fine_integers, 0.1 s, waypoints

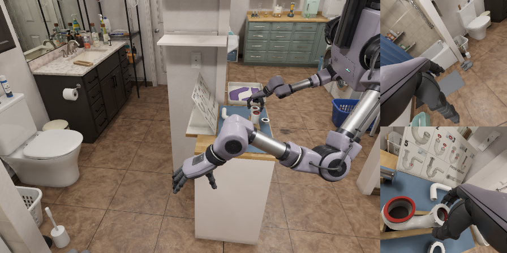R 313 -482 133, -1 -1 -100, 87 -50 0, 62, tips 15 8 124, 24 85 125, 5 84 125, -11 40 66, -27 38 59. L 592 425 330, 0 0 -100, -100 0 0, 96, tips 15 12 123, 26 -105 124, 5 -106 125, -16 -106 122, -40 -102 103. Base. Camera 522 996 919, 12 -83 -54, -99 -14 -2
31260,-48152,13253,27155,15718,-133,6163,1490,803,12420,2395,8489,12530,500,8443,12499,-1130,4006,6600,-2709,3781,5945,59236,42481,33049,22200,-22206,-3,9600,1504,1201,12308,2592,-10546,12443,500,-10622,12529,-1612,-10639,12166,-3973,-10206,10316,0,0,0

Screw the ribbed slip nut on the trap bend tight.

31460,-48189,13440,23423,20953,-30,6213,1475,744,12419,2403,8470,12530,500,8443,12496,-1152,4014,6519,-2736,3774,5953,59256,42478,32980,22213,-22209,-1,9600,1500,1195,12310,2592,-10540,12445,500,-10616,12531,-1612,-10641,12165,-3973,-10203,10318,3,2,-1
